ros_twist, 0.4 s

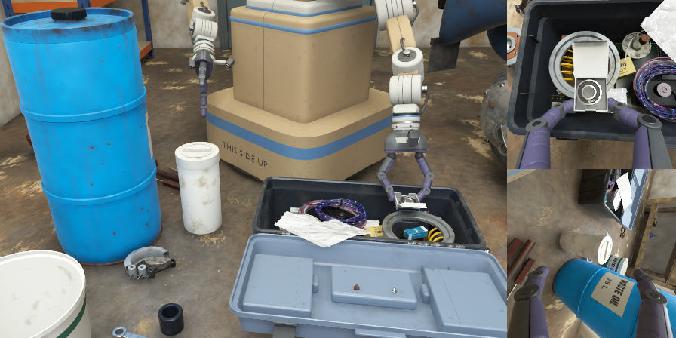R 382 -13 287, 52 61 -60, 34 50 80, 126, tips 0 -75 146, 0 73 147. L 229 531 155, 29 31 -91, 69 -73 -3, 42, tips 0 29 145, 0 -30 146. Camera 1055 946 684, -59 -66 -47, -74 67 -2

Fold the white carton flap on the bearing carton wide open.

right_twist: {linear: {x: 0.000, y: 0.000, z: 0.000}, angular: {x: 0.00, y: 0.00, z: 0.00}}
right_gripper: {position: 0.126}
right_thumb: {thumb_x: 0.000, thumb_y: 0.000, thumb_z: 0.000}
right_index: {index_x: 0.000, index_y: 0.000, index_z: 0.000}
left_twist: {linear: {x: -0.006, y: -0.005, z: -0.029}, angular: {x: 0.00, y: 0.00, z: 0.00}}
left_gripper: {position: 0.027}
left_thumb: {thumb_x: 0.000, thumb_y: 0.000, thumb_z: 0.000}
left_index: {index_x: 0.000, index_y: 0.000, index_z: 0.000}
